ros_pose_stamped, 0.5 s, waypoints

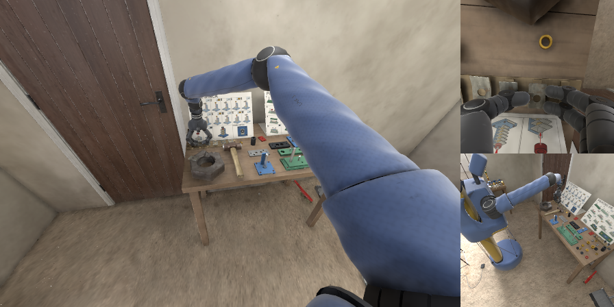R 974 -30 818, 0 3 -100, 8 100 2, 24, tips 0 -24 159, 15 22 160, -15 22 160. Base. Head -14 38. Camera 142 -24 1379, 76 -19 -62, -24 -97 0
pose: {position: {x: 0.9743, y: -0.0302, z: 0.8177}, orientation: {x: -0.042, y: -0.999, z: -0.013, w: 0.003}}
gripper: {position: 0.0235}
thumb: {thumb_x: 0.0000, thumb_y: -0.0242, thumb_z: 0.1585}
index: {index_x: 0.0152, index_y: 0.0219, index_z: 0.1599}
middle: {middle_x: -0.0152, middle_y: 0.0217, middle_z: 0.1603}
base: {forward: 0.0000, left: 0.0000, turn_left: 0.000}
head: {pan: -0.243, tilt: 0.663}

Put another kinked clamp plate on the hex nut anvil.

pose: {position: {x: 0.9731, y: -0.0294, z: 0.8460}, orientation: {x: -0.020, y: -1.000, z: -0.012, w: -0.001}}
gripper: {position: 0.0085}
thumb: {thumb_x: 0.0000, thumb_y: -0.0216, thumb_z: 0.1574}
index: {index_x: 0.0152, index_y: 0.0203, index_z: 0.1594}
middle: {middle_x: -0.0152, middle_y: 0.0193, middle_z: 0.1592}
base: {forward: 0.0001, left: 0.0000, turn_left: 0.000}
